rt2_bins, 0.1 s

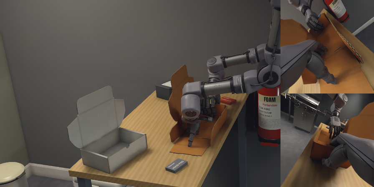R 326 -118 878, -11 33 -94, 36 89 28, 19, tips 16 30 124, 22 62 125, 5 65 125, -13 68 122, -36 83 109. L 405 119 865, 19 -3 -98, 6 100 -2, 93, tips 12 8 124, 26 -103 124, 5 -98 125, -16 -100 122, -38 -96 106. Base. Camera 165 1709 1665, 26 -91 -34, -97 -23 -11

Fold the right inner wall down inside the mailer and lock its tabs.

0 128 128 128 128 128 128 251 128 129 128 128 127 128 128 127 128 128 127 128 128 128 128 128 128 128 128 128 128 48 128 128 128 128 128 128 128 128 128 128 128 128 128 128 128 128 128 128
